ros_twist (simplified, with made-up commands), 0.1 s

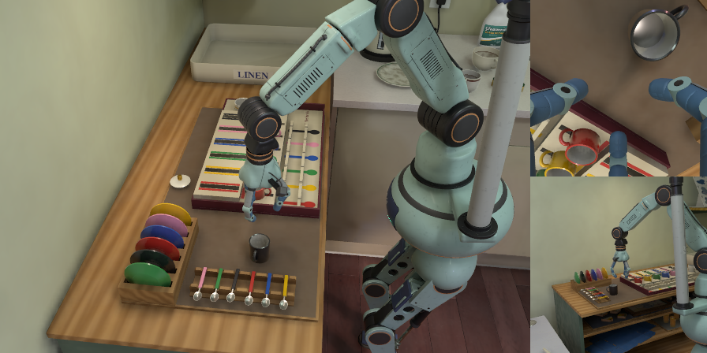R 435 234 114, 0 -1 -100, 99 16 0, 61, tips 0 -39 146, 33 19 146, -33 19 146. Base. Camera 315 1126 940, 9 -77 -63, -99 -12 0

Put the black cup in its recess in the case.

twist: {linear: {x: -0.011, y: 0.177, z: -0.070}, angular: {x: 0.00, y: 0.01, z: -0.67}}
gripper: {position: 0.061}
thumb: {thumb_x: 0.000, thumb_y: 0.000, thumb_z: 0.000}
index: {index_x: 0.000, index_y: 0.000, index_z: 0.000}
middle: {middle_x: 0.000, middle_y: 0.000, middle_z: 0.000}
cmd_vel: {linear: {x: 0.000, y: 0.000}, angular: {z: 0.00}}
